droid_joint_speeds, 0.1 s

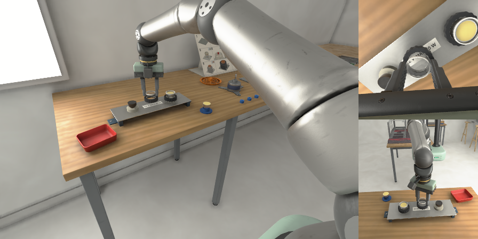R joints 18 66 31 46 -30 74 -145, 744 -84 88, 0 1 -100, -51 -86 0, 41. Torso joints 507. Base. Camera 85 203 401, 71 -47 -53, -54 -84 2

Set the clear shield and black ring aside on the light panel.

[0.02, 0.06, -0.02, 0.08, -0.02, -0.14, 0.01, 0.68, 0.001, 0.000, 0.000, 0.00]
